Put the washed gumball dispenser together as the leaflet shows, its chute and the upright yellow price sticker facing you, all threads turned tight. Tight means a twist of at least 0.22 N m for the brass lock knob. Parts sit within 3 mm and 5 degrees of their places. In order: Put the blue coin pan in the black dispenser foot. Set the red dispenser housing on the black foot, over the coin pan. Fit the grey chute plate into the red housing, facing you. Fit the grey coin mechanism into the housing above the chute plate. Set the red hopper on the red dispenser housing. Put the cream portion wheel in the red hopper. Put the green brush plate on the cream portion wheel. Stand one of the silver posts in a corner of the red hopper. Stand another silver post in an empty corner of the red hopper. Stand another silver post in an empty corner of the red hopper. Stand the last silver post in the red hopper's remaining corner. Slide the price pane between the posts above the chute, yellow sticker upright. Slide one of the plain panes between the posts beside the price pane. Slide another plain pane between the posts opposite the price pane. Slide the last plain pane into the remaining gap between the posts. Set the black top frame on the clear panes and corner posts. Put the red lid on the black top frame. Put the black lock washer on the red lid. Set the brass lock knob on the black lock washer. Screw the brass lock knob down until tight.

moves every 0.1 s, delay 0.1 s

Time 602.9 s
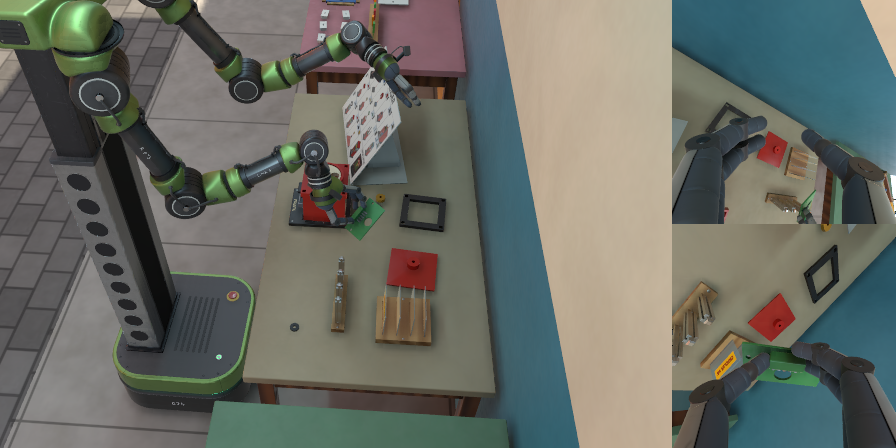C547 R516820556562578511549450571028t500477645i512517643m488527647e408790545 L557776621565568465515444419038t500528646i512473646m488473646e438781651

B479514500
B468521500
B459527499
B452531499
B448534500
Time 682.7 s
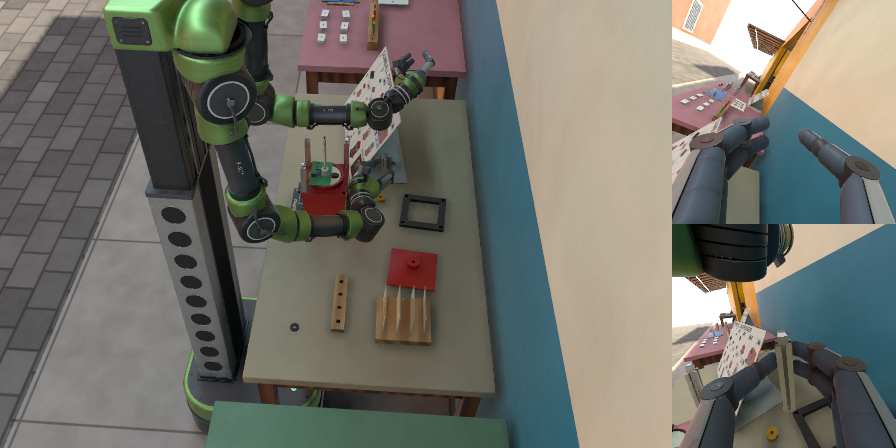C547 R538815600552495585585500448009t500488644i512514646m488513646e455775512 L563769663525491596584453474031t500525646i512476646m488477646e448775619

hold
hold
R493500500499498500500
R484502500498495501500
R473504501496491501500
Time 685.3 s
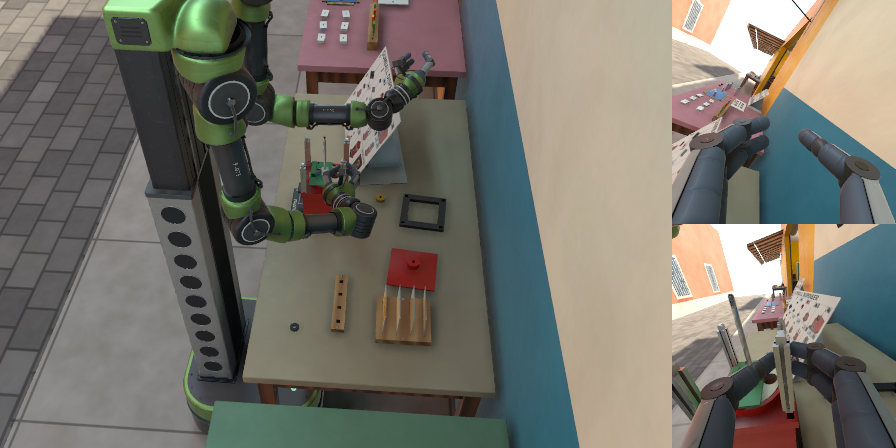C547 R509824603512512599599500488009t500486645i512513645m488512645e452776511 L563769663525491596584453474031t500525646i512476646m488477646e448775619

R499506500
R499506499
R499506499
R499506499
R499506500
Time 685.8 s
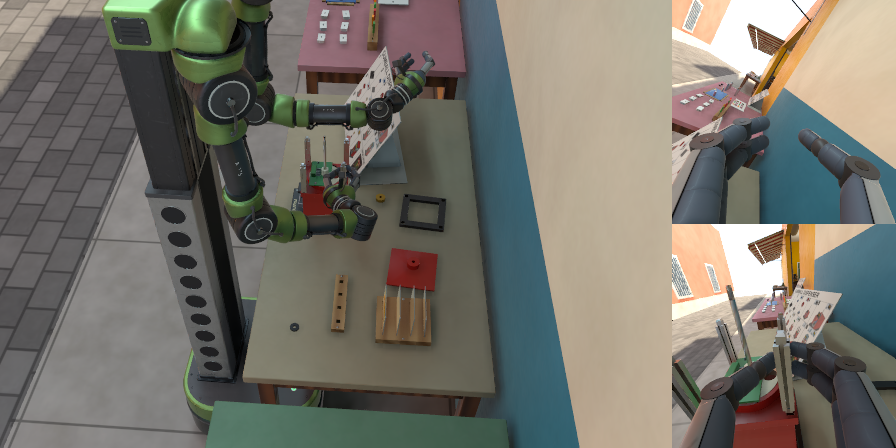C547 R509826603512512599599500488009t500486645i512513645m488512645e454776512 L563769663525491596584453474031t500525646i512476646m488477646e448775619

R499506500
R499507500
R499507500
R499506500
hold
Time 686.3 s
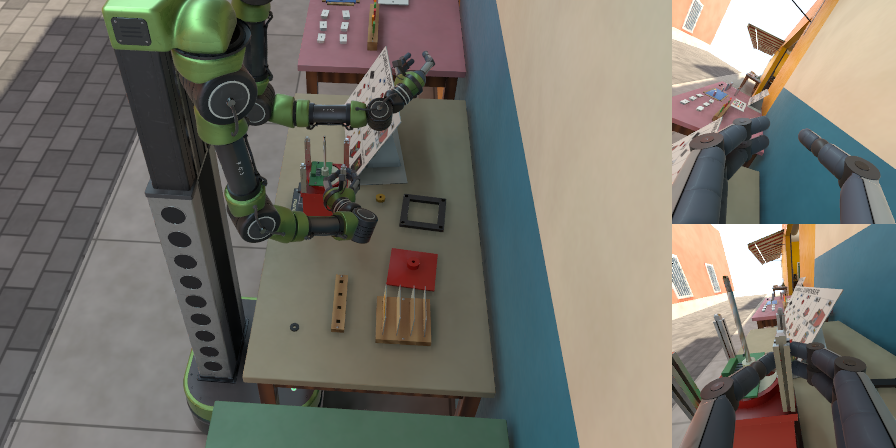C547 R509829603512512599599500488009t500486645i512513645m488512645e455775512 L563769663525491596584453474031t500525646i512476646m488477646e448775619

hold
R499499500
hold
hold
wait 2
R498500499t500529484i500476488m500476488
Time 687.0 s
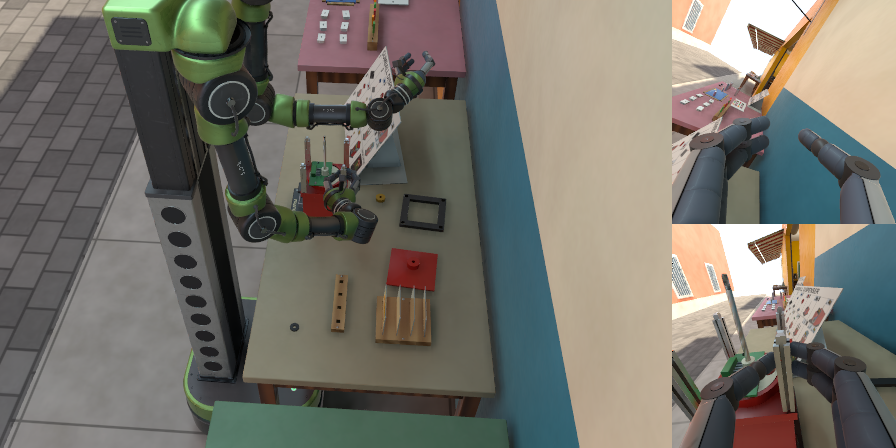C547 R509829603512512599599500488009t500486645i512513645m488512645e456775513 L563769663525491596584453474031t500525646i512476646m488477646e448775619

Rt500520491i500484493m500484493 Lt500494500i500505500m500504500
Rt500505499i500496499m500496499
Rt500499500i500501500m500501500 Lt500494500m500504500
Rt500498500i500502500m500502500 Lt500496500i500505500m500504500
Rt500497499i500503499m500503499 Lm500504500
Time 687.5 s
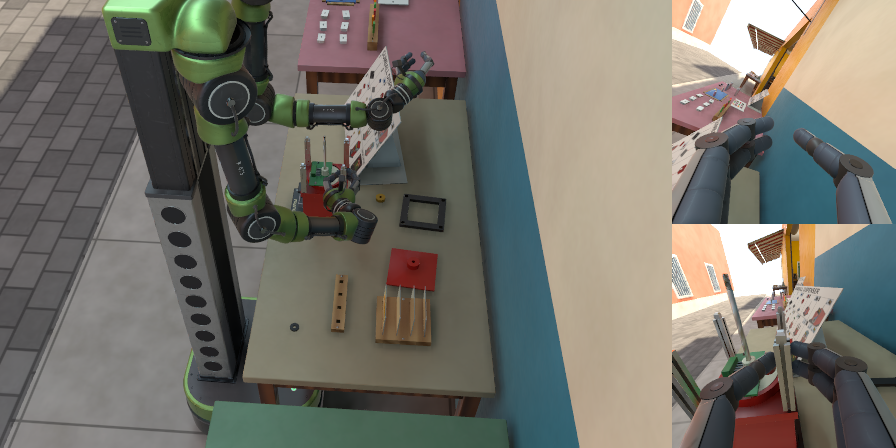C547 R509829603512512599599500488013t500485646i512515646m488514646e455775512 L563769663525491596584453474021t500518646i512481646m488481646e448775619

Rt500494500i500505500m500505500 Lt500496499i500502500m500502500
Rt500491500i500508501m500508501 Lt500499500
Rt500493500i500506501m500506501 Li500501500m500502500
hold
Rt500499500
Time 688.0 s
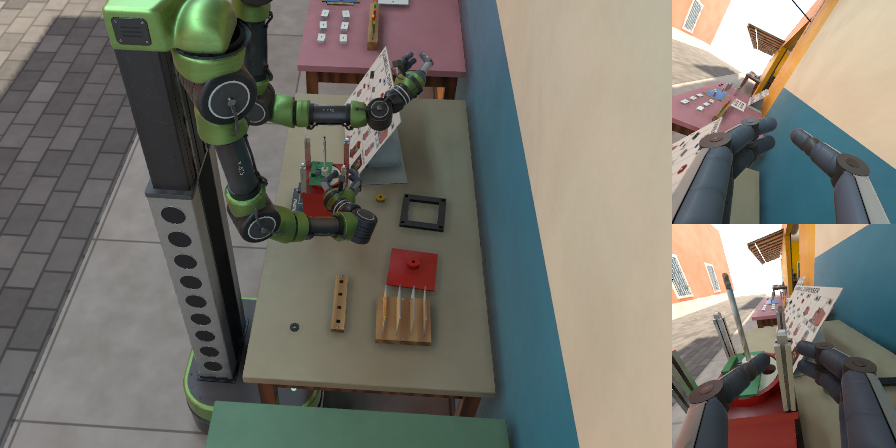C547 R509829603512512599599500488029t500476646i512522646m488522646e455775512 L563769663525491596584453474015t500516646i512484646m488484646e448775619

R499499499m500501500
R499498495
R498497491
R497496486
R498494479500501501500
R502490468499504505500
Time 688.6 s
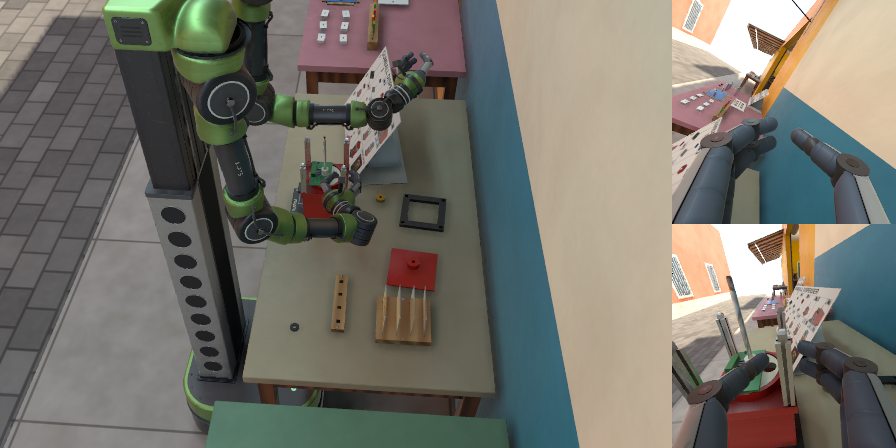C547 R509828600512513599599500488031t500475646i512523646m488523646e454776512 L563769663525491596584453474014t500516646i512485646m488485646e448775619

R507487457497509511500 L498500497
R516485447496513518500 L496502489
R522484440495517523500 L494506479
R526483436496519526500 L491512466
R526482435497520527500 L489518455
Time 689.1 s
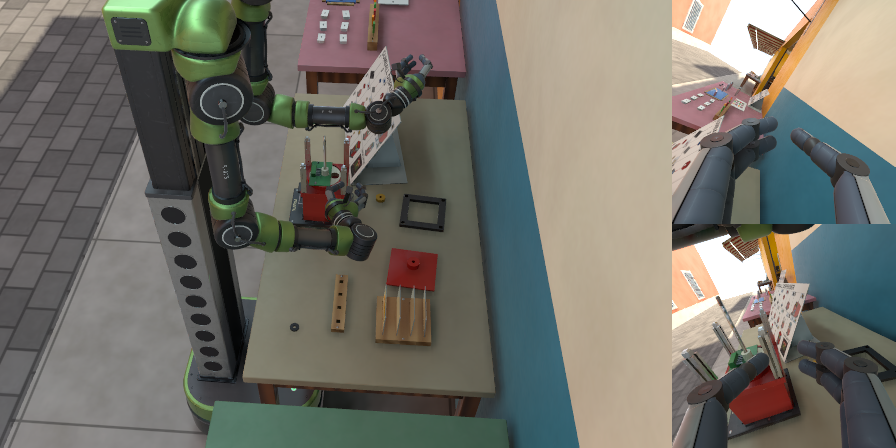C547 R514824582522521595595518474031t500475646i512523646m488523646e445776508 L562770659525491596584453474014t500516646i512485646m488485646e447775619

R525482434499520528500 L486525445
R523482434500521530500 L485529440
R521482434502522531500 L484533437
R519482434503522531500 L483534437
R517483434505522530500 L483536436
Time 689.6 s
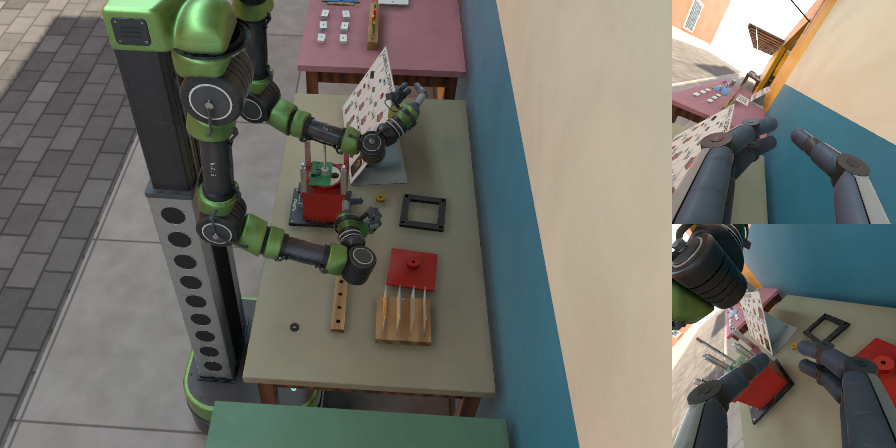C547 R524817555537534587570551450031t500475646i512523646m488523646e437775510 L557781637526491596584453473014t500516646i512485646m488485646e449775622

R515483434507522530500 L484536437
R513483434509522530500 L485536436498500501500
R511482433511522529500 L486535436494500502500
R509482433512522528500 L487535435487501505500
R507482432514523528500 L488533435481502508500
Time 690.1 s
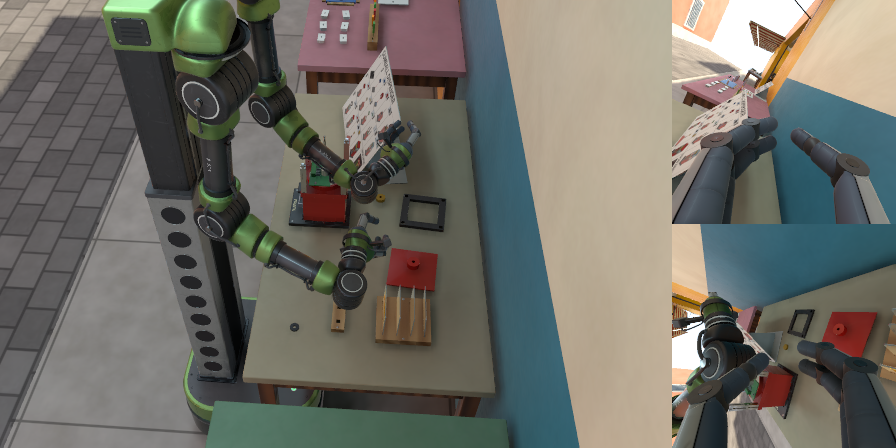C547 R531811529545543578528577442031t500475646i512523646m488523646e437775514 L551795612526494596585453474014t500516646i512485646m488485646e460776617

R504481432516523527500 L488532435476502511500
R502481431517523526500 L489531435474503513500
R499480430518522525500 L489531435472503513500
R497479429520522523500 L490531435471503514500
R494478429521521522500 L491531435469503514500
